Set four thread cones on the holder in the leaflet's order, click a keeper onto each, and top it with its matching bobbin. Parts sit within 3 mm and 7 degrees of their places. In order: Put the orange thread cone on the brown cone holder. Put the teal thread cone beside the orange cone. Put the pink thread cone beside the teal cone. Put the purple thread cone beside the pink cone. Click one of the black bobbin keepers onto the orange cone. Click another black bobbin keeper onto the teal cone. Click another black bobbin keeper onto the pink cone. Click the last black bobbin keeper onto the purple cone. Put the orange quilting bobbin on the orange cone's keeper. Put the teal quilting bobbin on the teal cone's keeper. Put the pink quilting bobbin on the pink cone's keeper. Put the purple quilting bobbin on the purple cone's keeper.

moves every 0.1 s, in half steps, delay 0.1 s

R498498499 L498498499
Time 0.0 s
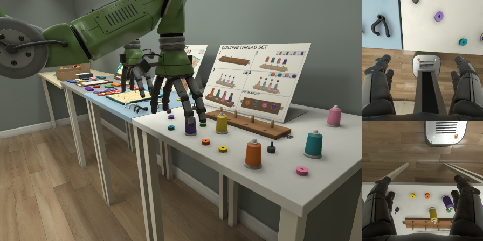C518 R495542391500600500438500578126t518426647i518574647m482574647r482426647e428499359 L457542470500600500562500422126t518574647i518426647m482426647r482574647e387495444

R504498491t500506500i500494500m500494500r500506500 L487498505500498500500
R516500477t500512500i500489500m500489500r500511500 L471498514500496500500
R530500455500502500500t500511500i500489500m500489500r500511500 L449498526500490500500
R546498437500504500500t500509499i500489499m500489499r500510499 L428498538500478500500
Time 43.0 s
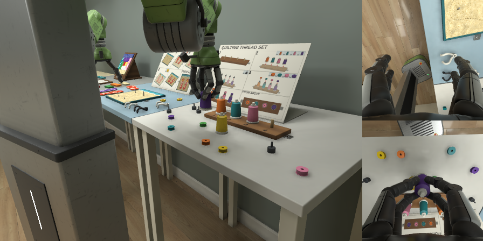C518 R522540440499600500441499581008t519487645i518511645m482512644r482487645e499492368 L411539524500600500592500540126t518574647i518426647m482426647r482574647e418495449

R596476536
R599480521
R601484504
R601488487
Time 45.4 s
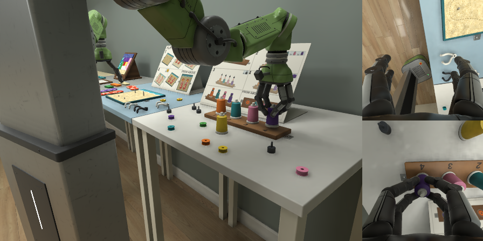C518 R570557430500600499441501581008t519487645i518511645m482512645r482487645e510501381 L411539524500600500592500540126t518574647i518426647m482426647r482574647e418494449

R499508497
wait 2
Rt500504498i500493497m500493497r500508497
R498498499t500499500i500499500m500499500r500501500
Ri500501500m500501500r500499500
Rt500499500i500502500m500502500r500499500
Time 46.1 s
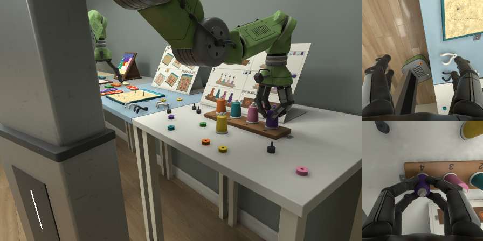C518 R570558430500600499441501581011t519485645i518512645m482513645r482485645e510501381 L411539524500600500592500540126t518574647i518426647m482426647r482574647e418494449

R499498497t500498500i500502500m500502500r500498500
R498494499t500497500i500503500m500503500r500498500
R497478501t500497500i500503500m500504500r500497500
R491458506t500499500m500503500
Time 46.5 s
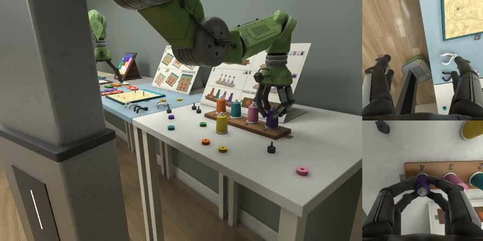C518 R569556430500600499441501581017t519483645i518516645m482516645r482483645e510501381 L411539524500600500592500540126t518574647i518426647m482426647r482574647e418494449

R473440525m500501500
R453432548t500499500i500503500m500502500r500499500
R437442564t500497501i500504501m500503501r500498501
R426458573i500504501m500504501r500497501
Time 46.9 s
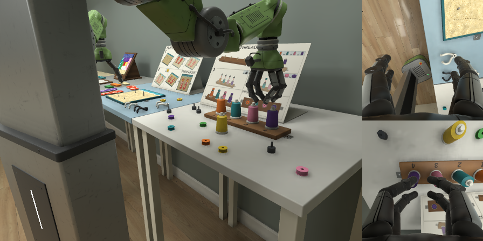C518 R561543439501600499441501581021t519481645i518518645m482519645r482481646e509495383 L411539524500600500592500540126t518574647i518426647m482426647r482574647e418494449

R422476580t500497501i500503501m500503501
R419486583m500502501
R419496583
R419502583r500499500
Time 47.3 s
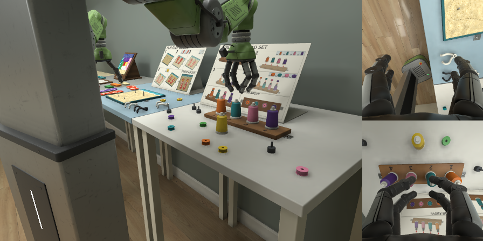C518 R545540456501600499441502581027t519479646i518521646m482522646r482479646e509491389 L411539524500600500592500540126t518574647i518426647m482426647r482574647e419494449

R419510583i500501500
R418514582
R419522580503500502500
R422526580
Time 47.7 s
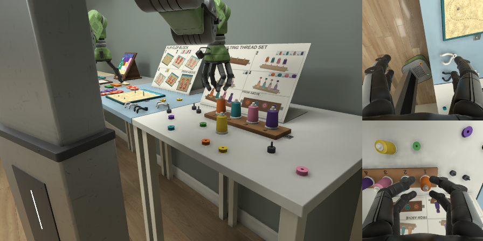C518 R528543473500600499441501581028t519479646i518522646m482522646r482478646e508490400 L411539524500600500592500540126t518574647i518426647m482426647r482574647e418494449

R426536578
R432542572
R447544553
R468540534
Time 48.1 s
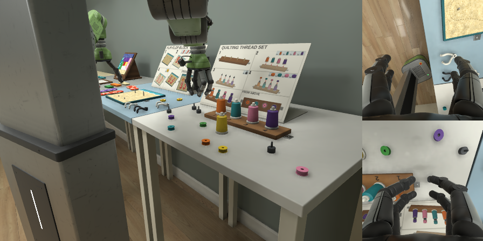C518 R514551488500600499441501581028t519479646i518522646m482522646r482478646e505490412 L411539524500600500592500540126t518574647i518426647m482426647r482574647e419494449

R487526513
R497510501
hold
hold
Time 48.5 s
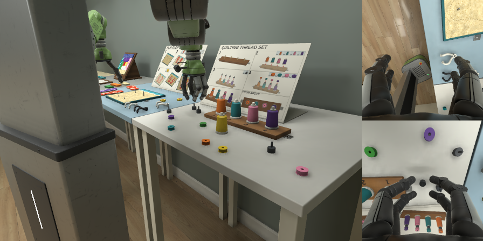C518 R512555490500600500441500581028t519479646i518522646m482522646r482478646e504491413 L411539524500600500592500540126t518574647i518426647m482426647r482574647e418494449

hold
hold
R503500499
hold
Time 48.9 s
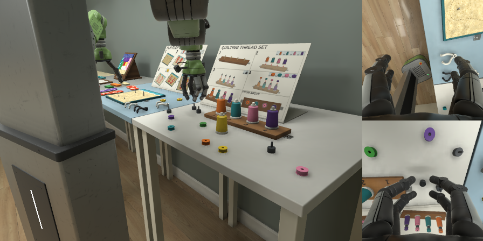C518 R512555490500600500441500581028t519479646i518522646m482522646r482478646e505491413 L411539524500600500592500540126t518574647i518426647m482426647r482574647e418494449

hold
hold
R501510498t500504500i500496500m500495500r500504500e501494503
R501524498
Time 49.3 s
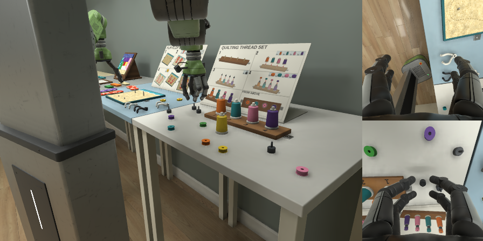C518 R512556491500600500441500581026t519479646i518521646m482521646r482479646e505490414 L411539524500600500592500540126t518574647i518426647m482426647r482574647e418494449

R504536498t500504500i500496500m500495500r500504500
R502540497t500501500i500499500m500498500r500501500
R502534497t500505499i500492498m500492498r500508498
R501526498t499500500i500499500m500499500r500501500
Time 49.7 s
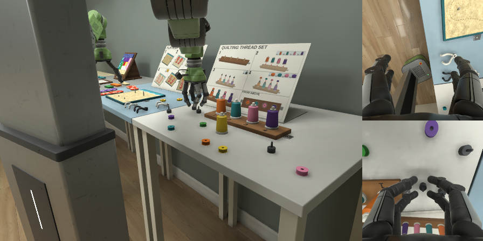C518 R513564491500600499441500581018t519484646i518517646m482515646r482483646e505492414 L411539524500600500592500540126t518574647i518426647m482426647r482574647e418493449

R501514498t500505499i500492498m500492498r500507498
Rt500499501i500501501m500503501r500498501
hold
hold
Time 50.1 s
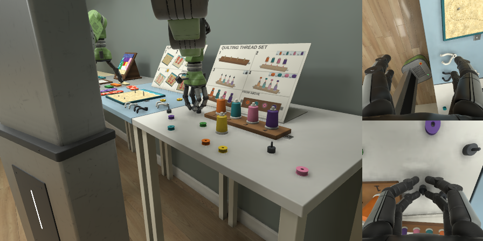C518 R513566491500600500441500581013t519485646i518514646m482514646r482485646e505493414 L411539524500600500592500540126t518574647i518426647m482426647r482574647e418493448

Rt500502501i500499501m500498501r500501501
Rt500505500i500496500m500496500r500504500
Rt500506500i500495500m500495500r500505500
Rt500506500i500495500m500494500r500505500
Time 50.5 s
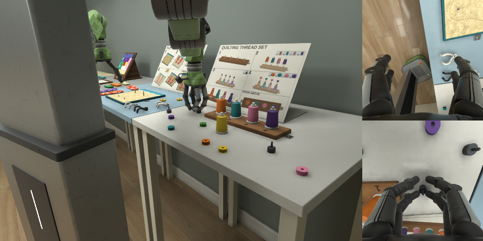C518 R513566491500600500441500581007t519489647i518512646m482512647r482487646e505493414 L411539524500600500592500540126t518574647i518426647m482426647r482574647e418493449

Rt500505500i500495500m500495500r500505500
Rt500505500i500495500m500495500r500505500
R499496497i500495500m500499500r500501500
R501480496t500505497i500493496m500491496r500508496
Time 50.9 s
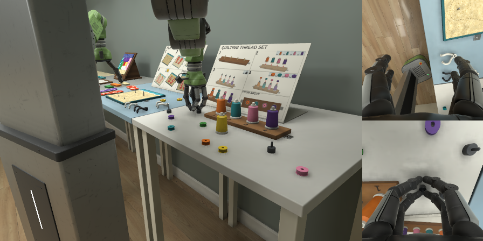C518 R513566491500600500441500581000t519494647i518508647m482509648r482490647e505493414 L411539524500600500592500540126t518574647i518426647m482426647r482574647e418493449

R506458492t500512493i500483490m500481490r500519490
R521434480t500506496i500491495m500489494r500510495
R536422464t500502499i500497499m500495498r500504499
R553420451t500501499i500498499
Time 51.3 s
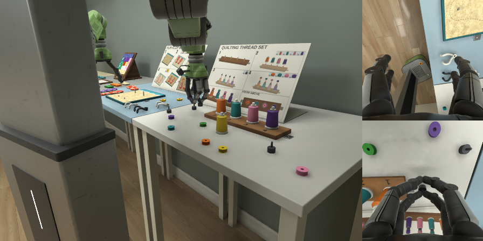C518 R516554487500600501441500581000t519494646i518506646m482508646r482491646e506490410 L411539524500600500592500540126t518574647i518426647m482426647r482574647e418493449

R563428443i500498499
R568440440r500505498
R564458442498500499500
R546486457
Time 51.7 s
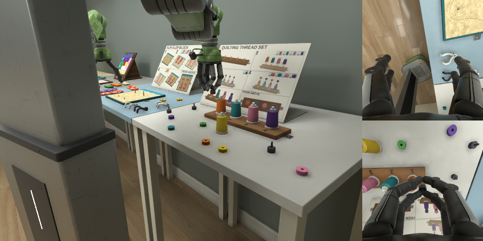C518 R529541476500600501441499581000t519494646i518507646m482508647r482491647e509487401 L411539524500600500592500540126t518574647i518426647m482426647r482574647e418493449

R528510473
R513512487
hold
hold
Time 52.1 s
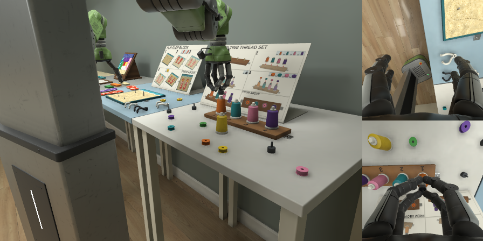C518 R533543473500600500441500581000t519494646i518507646m482508647r482491647e509488399 L411539524500600500592500540126t518574647i518426647m482426647r482574647e418493449

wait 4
R501500496
hold
R499498497
hold
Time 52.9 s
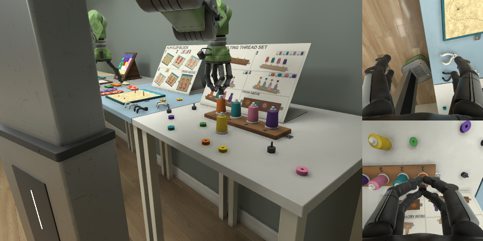C518 R533543472500600500441500581000t519494646i518507646m482508647r482491647e509488399 L411539524500600500592500540126t518574647i518426647m482426647r482574647e418493449

hold
Rt500503499i500496499
R499500497
R501504498
R501508498
R501510498
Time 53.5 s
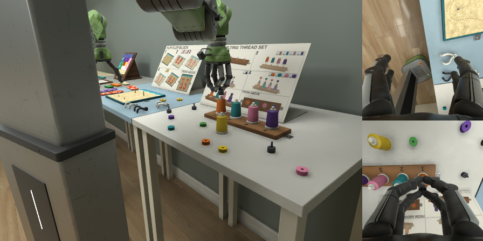C518 R533544472500600500441500581000t519494646i518507646m482508647r482491647e509488399 L411539524500600500592500540126t518574647i518426647m482426647r482574647e418493449

R501510498
R501508498t500502499i500497498
R499508497
R499510497
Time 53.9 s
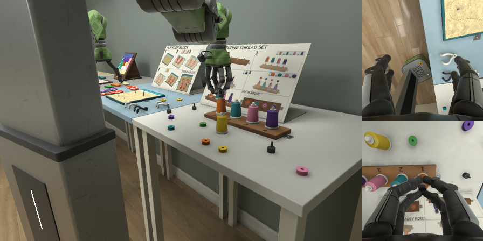C518 R533546473500600500441500581000t519494646i518507646m482508647r482491647e509489399 L411539524500600500592500540126t518574647i518426647m482426647r482574647e418493449

R499512497
R499512497i500497499
R498514496
R497518493
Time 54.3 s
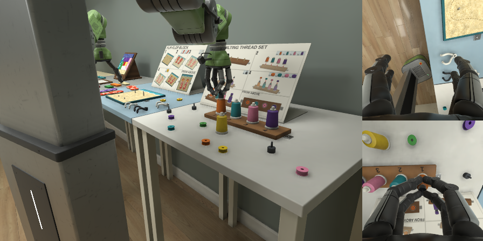C518 R533547473501600501441500581000t519494646i518507646m482507646r482491646e509490399 L411539524500600500592500540126t518574647i518426647m482426647r482574647e418493449

R497522493t500503499
R497526493
R497530493
R496534492
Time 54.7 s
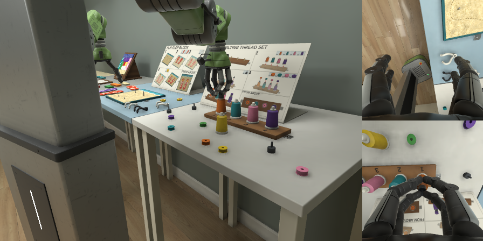C518 R533547473502600502441500581000t519494646i518507646m482507645r482490645e509490399 L411539523500600500592500540126t518574647i518426647m482426647r482574647e419493449

R497538491
R502502501500500500500
hold
R503502502
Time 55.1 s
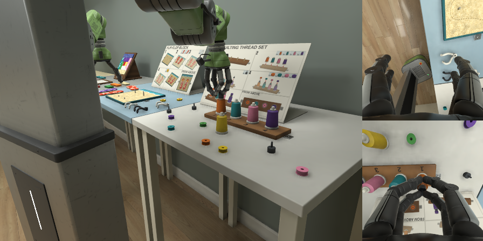C518 R533547473503600503441500581000t519494646i518507646m482507646r482490646e509490399 L411539524500600500592500540126t518574647i518426647m482426647r482574647e418494449

hold
hold
hold
R499504497
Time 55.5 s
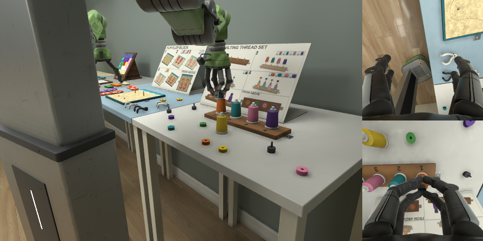C518 R533547473502600502441499581000t519494646i518507646m482507646r482491646e509490399 L411539524500600500592500540126t518574647i518426647m482426647r482574647e418493449

hold
Rt500501499i500498499m500498499r500503499
R499502497t500495500i500503500m500503500r500499500
Rt500491501i500508501m500508501r500494501
Rt500491501i500508501m500509501r500493501
R496490502m500509501r500493501
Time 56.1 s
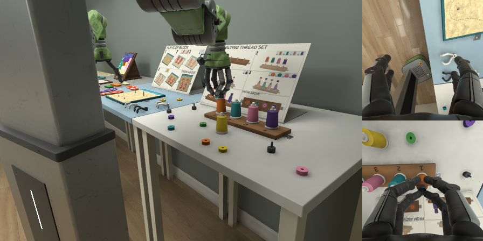C518 R533547474502600502441499581011t519486647i518513647m482512646r482488646e509490399 L411539524500600500592500540126t518574647i518426647m482426647r482574647e418493449

R490474510m500504500r500493501
R473474532499500502500r500497501
R453488555r500500501
R438510574498500503500r500502500
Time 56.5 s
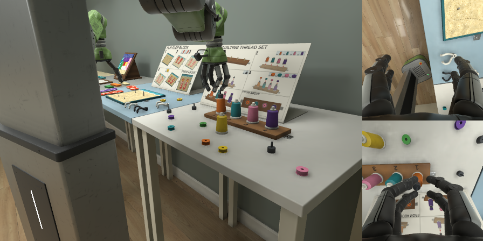C518 R529543480502600501441501581016t519484647i518516647m482516647r482470650e509487405 L411539523500600500592500540126t518574647i518426647m482426647r482574647e419493449

R427530583r500515497
R425546585499498504500r500520495
R429544583r500506498
R442538567502500501500r500501500
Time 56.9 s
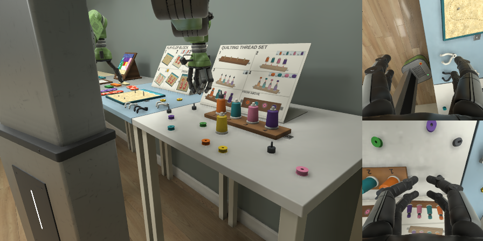C518 R514551497500600499441501580016t519484647i518516647m482516647r482485646e506485421 L411540524500600500592500540126t518574647i518426647m482426647r482574647e418493449

R456530547502500501500
R476518525
R492506509
hold
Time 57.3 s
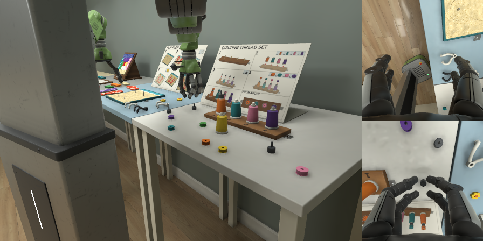C518 R508555505500600499441501580016t519484647i518516647m482516647r482484647e504483428 L411539524500600500592500540126t518574647i518426647m482426647r482574647e418493448

R499500497
hold
hold
R501512498
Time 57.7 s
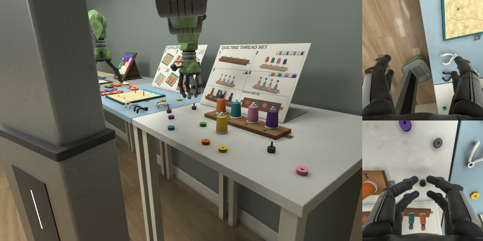C518 R508556505499600499441500580016t519484647i518516647m482516647r482484647e504483428 L411539524500600500592500540126t518574647i518426647m482426647r482574647e418493448

R501524498
R502534497501502498500
R502538497
R499534497
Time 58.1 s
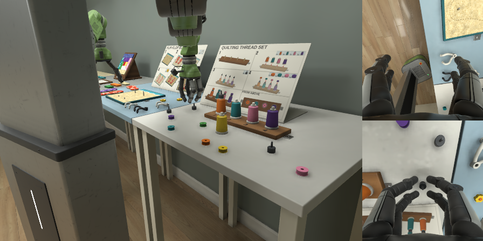C518 R508562505500600499441501581016t519484647i518516647m482516647r482484647e504485429 L411539524500600500592500540126t518574647i518426647m482426647r482574647e418493448

R499524497
R499514497
hold
hold
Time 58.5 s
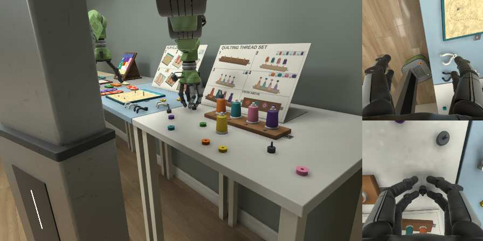C518 R508566505500600500441500581016t519484647i518516647m482516647r482484647e504486429 L411539524500600500592500540126t518574647i518426647m482426647r482574647e418493448

hold
Rt500506500i500494500m500495500r500506500
hold
Rt500506500i500494500m500495500r500506500
Rt500506500i500494500m500495500r500506500
Rt500506500i500494500m500495500r500506500
